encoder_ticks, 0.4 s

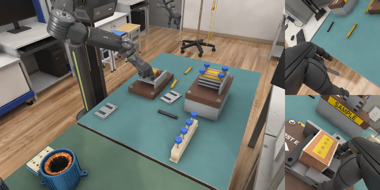R joints 80 53 -112 108 32 -44 90, 522 -186 66, 0 17 -99, 100 -1 0, 40, tips 11 3 104, 12 73 105, 5 38 53, -9 36 47, -18 35 43. L joints 103 82 -116 125 65 -44 31, 454 290 182, 0 0 -100, -93 37 0, 47, tips 13 1 104, 13 -80 105, 5 -37 62, -8 -34 55, -18 -32 50. Torso joints 743. Base. Camera 1008 -978 617, -44 68 -58, 85 52 -3
2953,2649,775,3278,2409,1545,3069,40,11,3,104,12,73,105,5,38,53,-9,36,47,-18,35,43,3215,2982,723,3470,2786,1548,2397,47,13,1,104,13,-80,105,5,-37,62,-8,-34,55,-18,-32,50,743,0,0,2048

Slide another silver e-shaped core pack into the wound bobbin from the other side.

2950,2646,777,3277,2405,1543,3072,43,11,0,104,12,75,105,5,38,53,-9,36,46,-18,35,43,3215,2982,723,3470,2786,1548,2397,46,13,1,104,12,-80,106,5,-37,62,-8,-34,55,-18,-32,49,743,0,0,2048
